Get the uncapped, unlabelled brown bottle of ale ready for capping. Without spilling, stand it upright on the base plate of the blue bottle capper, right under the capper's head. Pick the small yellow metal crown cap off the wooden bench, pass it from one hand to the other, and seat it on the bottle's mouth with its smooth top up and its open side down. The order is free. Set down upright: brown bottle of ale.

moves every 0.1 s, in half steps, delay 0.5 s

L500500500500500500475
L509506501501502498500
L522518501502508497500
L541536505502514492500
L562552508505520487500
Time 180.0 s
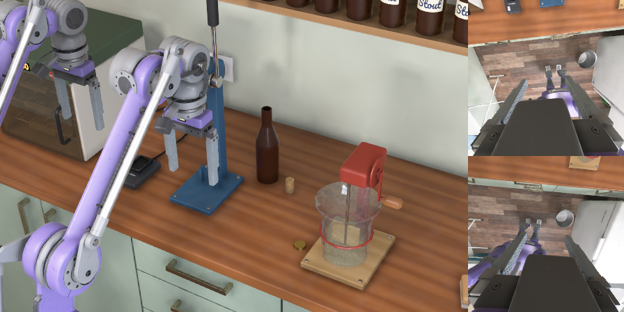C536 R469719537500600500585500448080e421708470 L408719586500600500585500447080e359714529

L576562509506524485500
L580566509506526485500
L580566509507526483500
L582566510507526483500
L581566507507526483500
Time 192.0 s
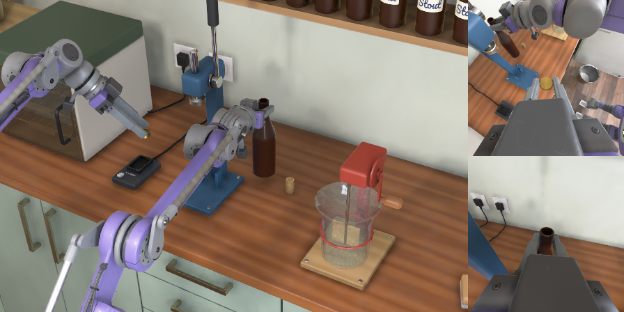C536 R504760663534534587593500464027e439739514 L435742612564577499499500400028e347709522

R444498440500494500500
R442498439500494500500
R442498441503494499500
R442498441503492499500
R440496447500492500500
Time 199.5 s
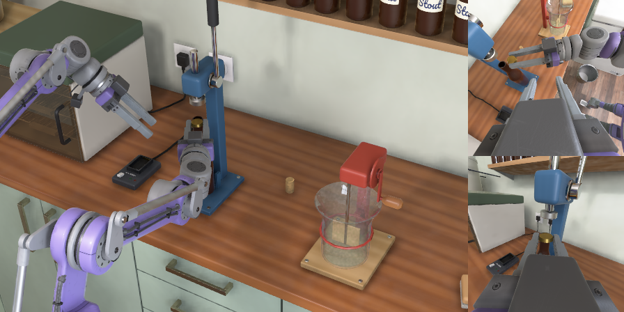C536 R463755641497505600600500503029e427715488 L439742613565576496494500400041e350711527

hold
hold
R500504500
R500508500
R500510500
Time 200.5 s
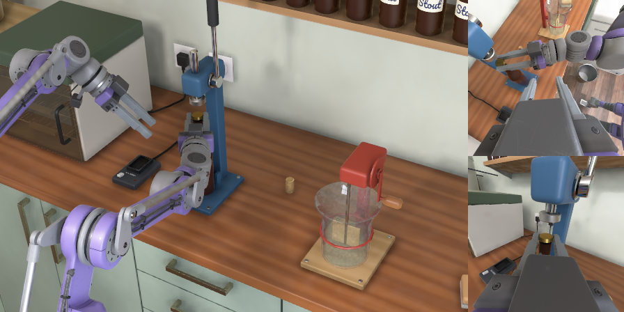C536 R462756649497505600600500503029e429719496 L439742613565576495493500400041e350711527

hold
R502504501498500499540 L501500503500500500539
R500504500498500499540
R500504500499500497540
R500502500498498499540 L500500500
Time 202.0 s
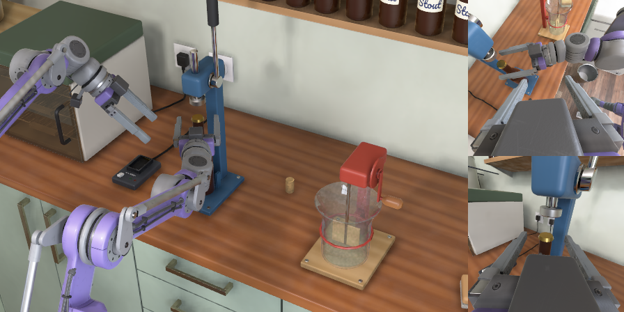C536 R462758649496505600600499504080e429720497 L439742613565576495493500400080e350711527

R503480419
R501478418
R502480425
R501486443
R502490464
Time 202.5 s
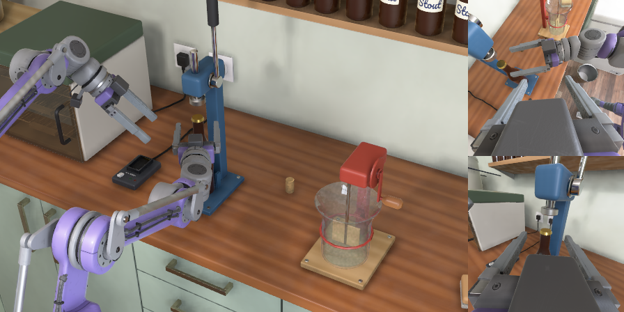C536 R463756638496505600600499504080e427715489 L439742613565576495493500400080e350711527

R500494484
hold
hold
hold
hold
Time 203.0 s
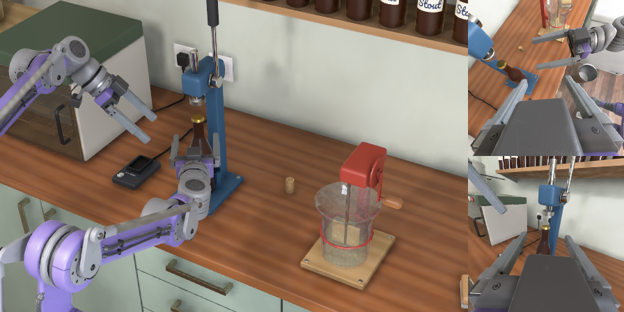C536 R463752619497505600600499503080e421708473 L439742613565576495493500400080e350711527

hold
hold
hold
hold
hold
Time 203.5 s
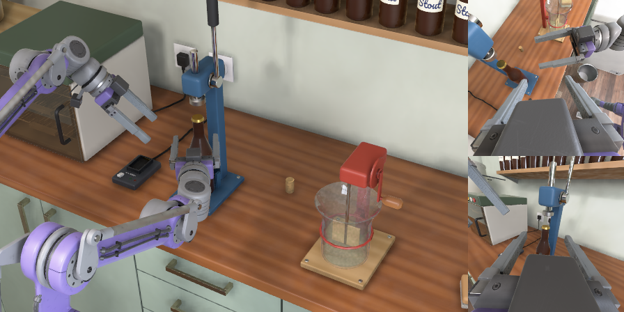C536 R463751617496505600600499504080e420708471 L439742613565576495493500400080e350711527

hold
hold
hold
hold
hold
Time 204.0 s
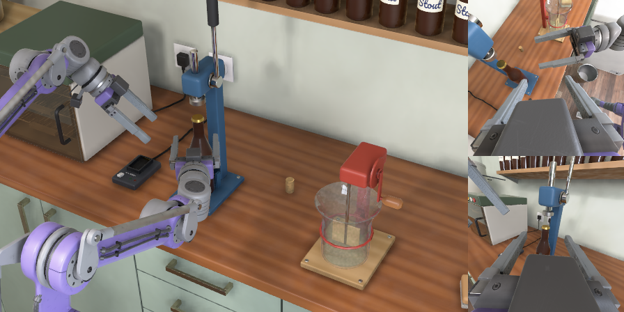C536 R463751617496505600600499504080e420708471 L439742613565576495493500400080e350711527

hold
hold
hold
hold
hold
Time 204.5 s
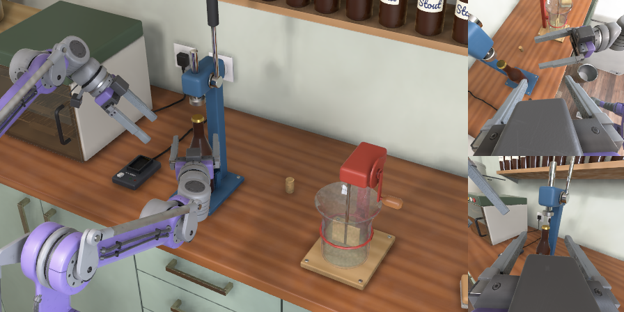C536 R463751617496505600600499504080e420708471 L439742613565576495493500400080e350711527

done
